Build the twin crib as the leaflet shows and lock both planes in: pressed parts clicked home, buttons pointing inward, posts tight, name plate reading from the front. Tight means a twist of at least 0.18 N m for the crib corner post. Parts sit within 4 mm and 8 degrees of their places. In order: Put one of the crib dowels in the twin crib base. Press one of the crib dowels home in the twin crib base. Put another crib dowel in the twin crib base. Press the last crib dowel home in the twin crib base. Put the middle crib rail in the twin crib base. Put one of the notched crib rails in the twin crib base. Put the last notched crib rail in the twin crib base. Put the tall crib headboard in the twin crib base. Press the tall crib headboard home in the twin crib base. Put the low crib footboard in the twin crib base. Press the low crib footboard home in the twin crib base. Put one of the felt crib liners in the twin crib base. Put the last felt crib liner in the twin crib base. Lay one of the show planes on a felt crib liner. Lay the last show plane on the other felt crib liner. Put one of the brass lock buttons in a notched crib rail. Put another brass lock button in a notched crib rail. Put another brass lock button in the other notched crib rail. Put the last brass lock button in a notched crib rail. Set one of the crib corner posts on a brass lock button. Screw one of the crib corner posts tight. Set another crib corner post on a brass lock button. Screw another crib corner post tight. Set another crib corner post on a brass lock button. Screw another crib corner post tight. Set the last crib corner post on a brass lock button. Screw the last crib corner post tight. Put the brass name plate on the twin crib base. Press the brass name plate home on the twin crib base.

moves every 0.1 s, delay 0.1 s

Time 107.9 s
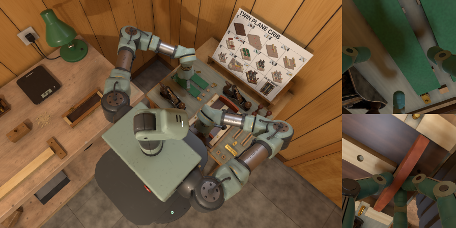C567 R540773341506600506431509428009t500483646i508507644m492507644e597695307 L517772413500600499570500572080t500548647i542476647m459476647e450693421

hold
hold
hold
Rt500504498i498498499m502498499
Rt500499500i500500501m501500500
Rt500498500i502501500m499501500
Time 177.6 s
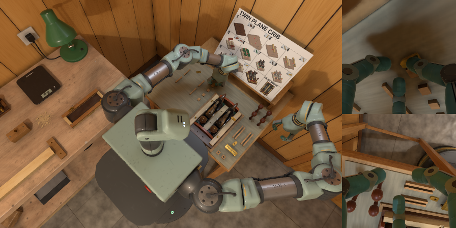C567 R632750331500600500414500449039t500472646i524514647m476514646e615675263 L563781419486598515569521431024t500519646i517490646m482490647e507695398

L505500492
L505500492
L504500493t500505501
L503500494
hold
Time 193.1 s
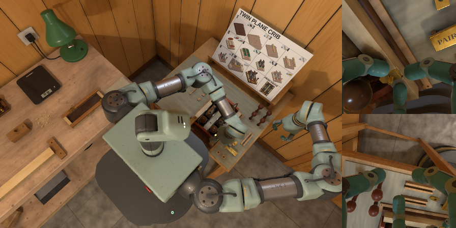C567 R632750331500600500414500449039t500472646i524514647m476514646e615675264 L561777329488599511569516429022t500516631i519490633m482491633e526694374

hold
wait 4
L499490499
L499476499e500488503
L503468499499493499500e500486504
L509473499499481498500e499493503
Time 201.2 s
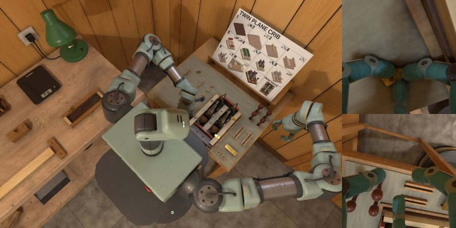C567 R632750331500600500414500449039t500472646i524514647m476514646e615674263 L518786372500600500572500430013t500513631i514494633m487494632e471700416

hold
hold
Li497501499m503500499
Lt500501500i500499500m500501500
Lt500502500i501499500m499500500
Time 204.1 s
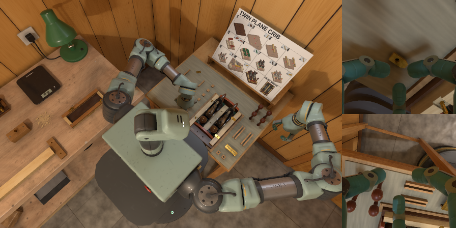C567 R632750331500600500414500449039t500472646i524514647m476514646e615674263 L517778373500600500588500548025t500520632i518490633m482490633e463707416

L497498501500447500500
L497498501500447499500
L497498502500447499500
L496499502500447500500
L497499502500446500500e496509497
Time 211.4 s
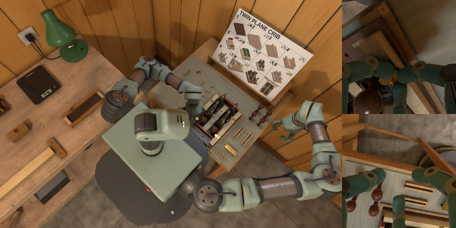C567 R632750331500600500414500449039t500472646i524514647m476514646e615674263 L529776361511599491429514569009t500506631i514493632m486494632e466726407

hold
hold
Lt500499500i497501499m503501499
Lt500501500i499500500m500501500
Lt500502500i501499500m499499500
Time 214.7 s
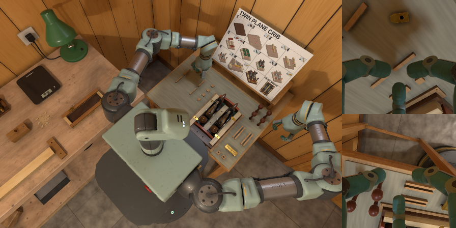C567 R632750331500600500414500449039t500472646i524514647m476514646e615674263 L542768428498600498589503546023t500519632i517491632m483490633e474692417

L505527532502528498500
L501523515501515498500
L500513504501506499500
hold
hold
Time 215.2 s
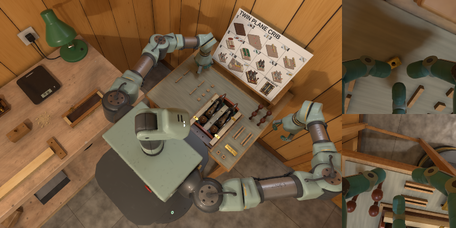C567 R632750331500600500414500449039t500472646i524514647m476514646e615674263 L544778440500600500599500515023t500519632i517491632m483490633e481697413

hold
hold
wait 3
L498498498
hold
hold
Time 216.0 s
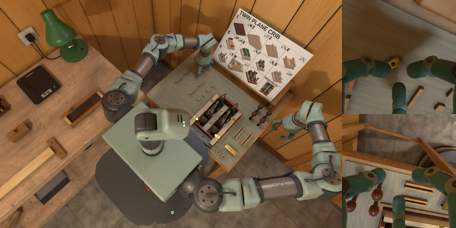C567 R632750331500600500414500449039t500472646i524514647m476514646e615674263 L544778440500600500599500515023t500519632i517491632m483490633e481697413

hold
L498508500500501500500
L498517500
L498523499
L499521499
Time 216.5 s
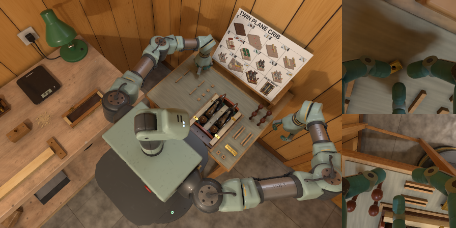C567 R632750331500600500414500449039t500472646i524514647m476514646e615674263 L544782440500600500599500514023t500519632i517491632m483490633e482699413

L499513499
hold
L499499499
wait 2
Lt500495500i496502500m504503500
hold
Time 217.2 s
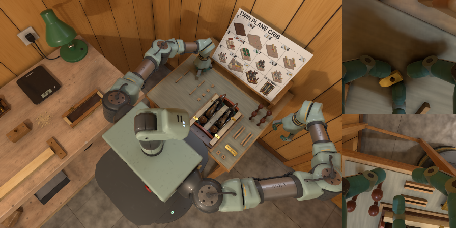C567 R632750331500600500414500449039t500472646i524514647m476514646e615674263 L544787440500600500599500514023t500519632i517491632m483490633e484703411

Li496502500m504503500
Lt500496500i496502500m505502500
Li499500500m501500500
Lt500496501
Lt500496500i500499499
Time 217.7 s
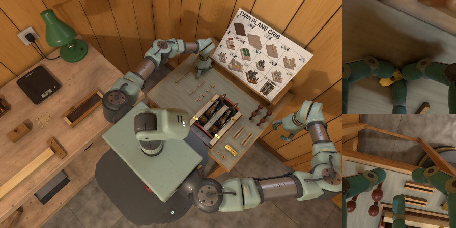C567 R632750331500600500414500449039t500472646i524514647m476514646e615674263 L544787440500600500599500514013t500512632i514493633m487493634e484703411

Lt500496500
Lt500495500
Lt500496500
Lt500500499i498501499m502501498
Lt500500498i495503497m505503496
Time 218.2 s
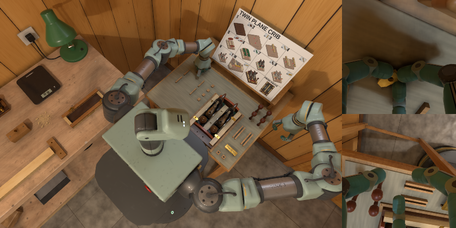C567 R632750331500600500414500449039t500472646i524514647m476514646e615674263 L544787440500600500599500514009t500506633i515492633m487493633e484703411

L498492498t500500498i494503497m506503496
L498482498500499500500i495502497
L500467493500493500500m506501497
L501455484499482501500
L503453473499469502500
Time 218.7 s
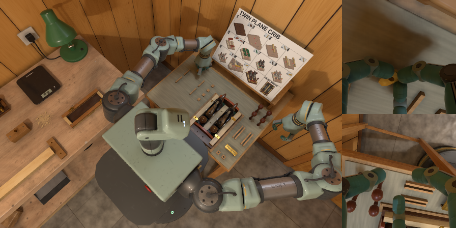C567 R632750331500600500414500449039t500472646i524514647m476514646e615674263 L544782439500600500599500516009t500507631i514493632m487494632e482700413

L505461464498459503500
L506474459498453503500
L507483457498450503500
L506490457497449502500
L506494457497449502500
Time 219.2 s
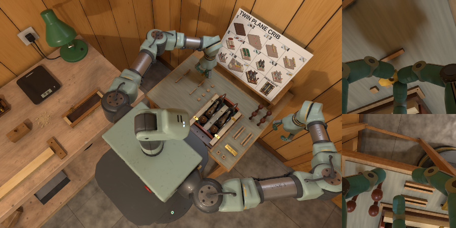C567 R632750331500600500414500449039t500472646i524514647m476514646e615674263 L547766424497600497570504571009t500507631i514493632m487494632e480692415

L505497458496450501500e503518496
L506498458496450501500
L506499457496450500500
L506499457497449500500t500499500
L505499458497450500500i494501497
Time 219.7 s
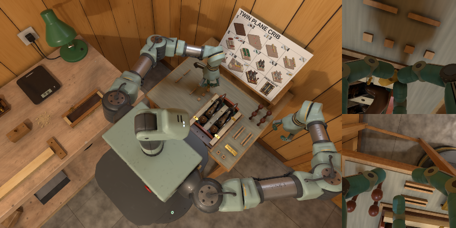C567 R632750331500600500414500449039t500472646i524514647m476514646e615674263 L551765402501600490490510599009t500507631i514493632m487494632e479699414

L505499459497452499500
L504501465497459499500
L503505474498469499500
L501505485498481499500
L500503493499491499500
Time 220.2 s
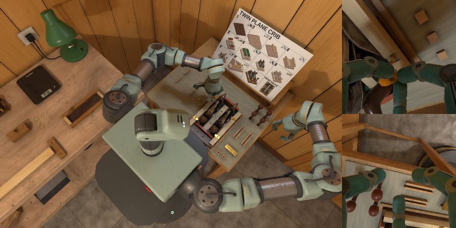C567 R632750331500600500414500449039t500472646i524514647m476514646e615674263 L553766387509599490433513573009t500507631i514493632m487494632e480708411

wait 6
L498499500
hold
hold
hold
L499505500501501500500
L500511500502502500500
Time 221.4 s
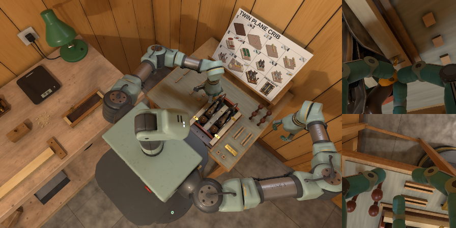C567 R632750331500600500414500449039t500472646i524514647m476514646e615674263 L553767386510599490430514570009t500507631i514493632m487494632e479710410

L500515499503502501500
L499514499502502501500
L499510500502501500500
L498505500m507501497
L499501500
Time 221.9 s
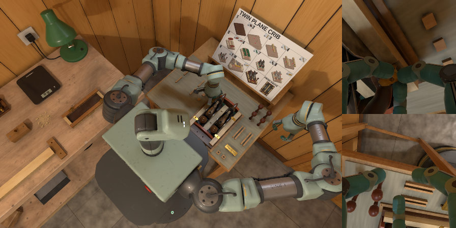C567 R632750331500600500414500449039t500472646i524514647m476514646e615674263 L554772386509599492431511572009t500507631i514493632m487494632e480713409

L498500500
hold
hold
hold
hold
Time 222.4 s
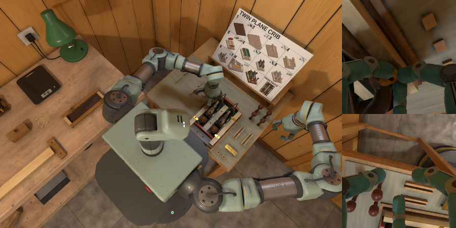C567 R632750331500600500414500449039t500472646i524514647m476514646e615674263 L554774386509599493432511572008t500507631i514493633m487494633e480713409

hold
L499500500m507500496
L499501500t500500501
L499503499
L498503499
L498504499
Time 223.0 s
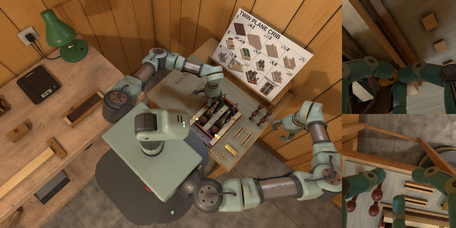C567 R632750331500600500414500449039t500472646i524514647m476514646e615674263 L554775386509599493431511572009t500507632i514493633m487494633e480714409

L498504500
Lt500500499
L499501500
hold
Lt500499499i495502497m505502497
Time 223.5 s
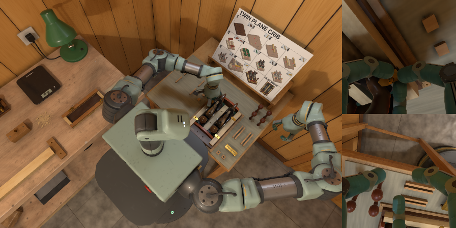C567 R632750331500600500414500449039t500472646i524514647m476514646e615674263 L554776386509599493431511572009t500507631i514493633m487494633e480715408

hold
hold
R496500503500489500500 Lt500500499i496501497m505501497
R493501507500476500500 Lt500505501i498500499m501499499
R490503512500462499500 Lt500511502i501498500m497497500
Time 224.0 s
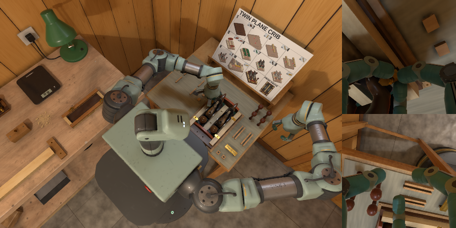C567 R632750331500600500418500443039t500472646i524514647m476514646e615674264 L554776386509599493431511572009t500507631i514493632m487494633e480715408

R488503515500454499500 L498498500t500512502i502497500m496496500
R486504517500449500500 Li503497500m496496500
R487504517500447500500 L498496500m498498500
R487504517500447500500 L499483499i501500500
R487504516500447500500 L498468500500502500500
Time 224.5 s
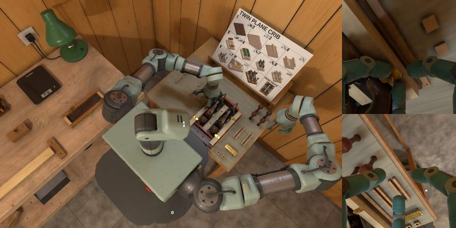C567 R627753338500600500480500402039t500472646i524514647m476514646e614674270 L554776386509599493431511572023t500519633i517490632m483490633e480715408

R487504516500447500500 L493454503500510500500
R487504516500447500500 L485450507500520501500
R487504516500447500500 L476455511501534501500
R486504517500447500500 L469465514501545501500
R487504516501447500500 L465475517502553501500
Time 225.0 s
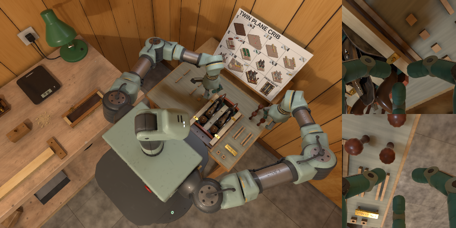C567 R621756346500600499560499420039t500472646i524514647m476514646e612674279 L548757389506599492456510589023t500520633i517490632m483490633e478702414

R487504516501447500500 L464482518502555501500
R487504516500447500500 L464488517502555501500
R487504516500447500500 L464491516502554501500
R487504516500447500500 L464494516502555500500
R488505516500447500500 L464495517502555499500
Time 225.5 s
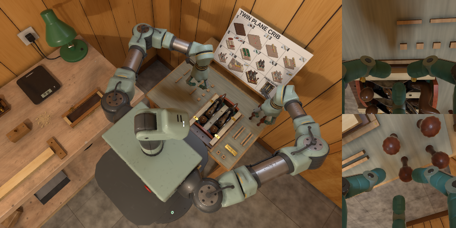C567 R616758353500600500599499483039t500472646i524514647m476514646e609674287 L533750396499600493531507595023t500520633i517491632m483490633e466688420

R487505515500447500500 L463497517502555499500
R488504515500450500500 L464497517502554498500
R490503512500458500500 L464498516502555498500
R492502509500468500500 L464498516501555498500
R496501504500482500500 L464499516501554498500
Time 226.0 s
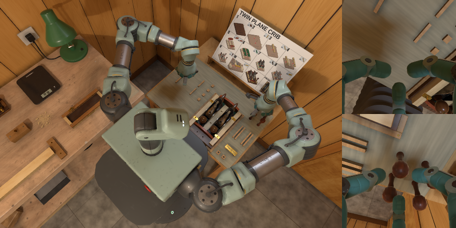C567 R611761361501600500578500563039t500472646i524514647m476514646e606675295 L515749405498600499596502529023t500520633i517491632m483490633e451679422

L466499515501551498500
L472499513500543498500
R499498498 L479499509500533499500
L489498505500519500500
L495499501
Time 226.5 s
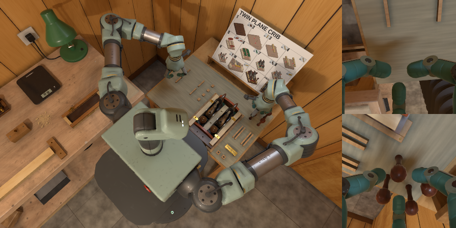C567 R610761362501600499570500571039t500472646i524514647m476514646e605675296 L502750412500600500592499462023t500520633i517491632m483490633e434676421

hold
hold
L500498498
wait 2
R500499498 L500498498
R500499497 L501498497
hold
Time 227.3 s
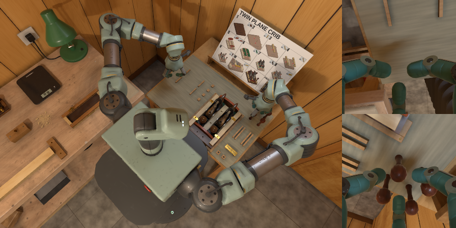C567 R610761362501600500570500571039t500472646i524514647m476514646e605675296 L502749412500600500591500459023t500520633i517491632m483490633e433675421

R500499497 L501498498
hold
hold
hold
R499507499501499501500 Lt500507500i506496500m494496500
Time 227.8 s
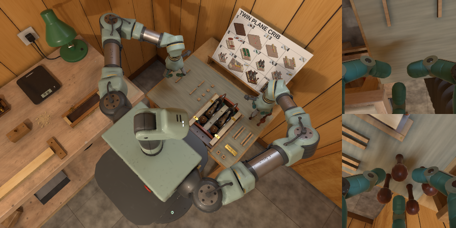C567 R610761362501600500570500571039t500472646i524514647m476514646e606675296 L502749412500600500591500459023t500520633i517491632m483490633e434675421

R499515499 Lt500508500i507496500m493496500
R500521499 Lm493496500
R500518499
R500512499 Li502499500
hold
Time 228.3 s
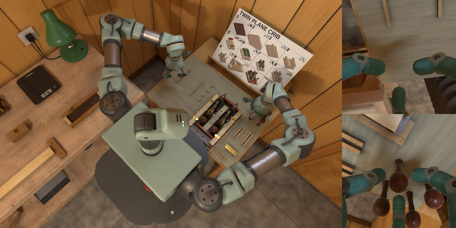C567 R610768362500600500570500572039t500472646i524514647m476514646e605680297 L502749412500600500591500459039t500527633i524487632m476486633e434675421

hold
hold
Rt500503500i496498500m503498500
Rt500511500i491495500m510495500
Rt500503500i496498499m504498499
Rt500501500i498499500m502499500
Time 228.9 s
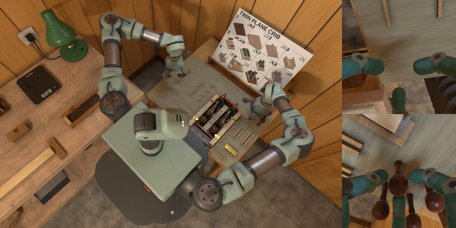C567 R610769362500600500570500572028t500478646i519511647m480511647e605681297 L502749412500600500591500459040t500528633i524486632m476486633e434675421

Rt500501500i499499500m501499500
Rt500505499i495497499m505497499
Rt500503500i498499500m502499500
hold
Rt500503499i495497498m505497498
Rt500507497i491495495m509495495
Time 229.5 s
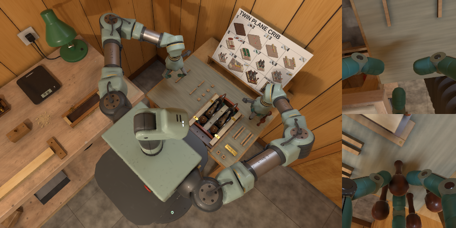C567 R610769362500600500570500572024t500480647i517510647m482510646e605681297 L502749412500600500591500459040t500528633i524486632m476486633e434675421

R499497498t500508496i489494494m511494494
R499486498i490495495m509495495
R499472499t500507497i491495496m509495496
R498453501
R496440502500499500500
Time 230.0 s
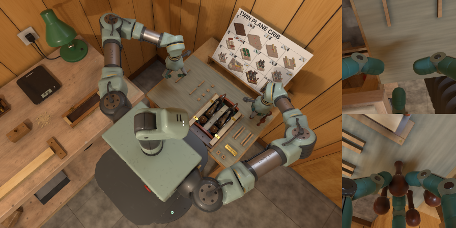C567 R610765362500600500570500572021t500481646i516509646m484509646e606678296 L502749412500600500591500459040t500528633i524486632m476486633e434675421

R492431507500498500500
R486431513500497500500
R475440525499494500500
R465454535499492500500
R453474541500489500500
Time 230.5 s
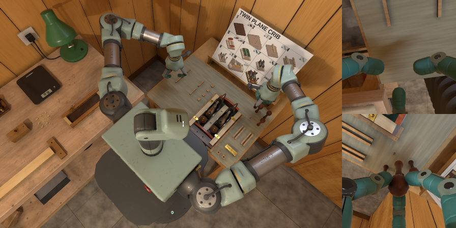C567 R606736367500600501567499574021t500481646i516509646m484509646e603660298 L502749412500600500591500459040t500528633i524486632m476486633e434675421

R445488541500488500500
R437497532500487500500
R432499522500487500500
R429504508500487500500
R431511500501487500500
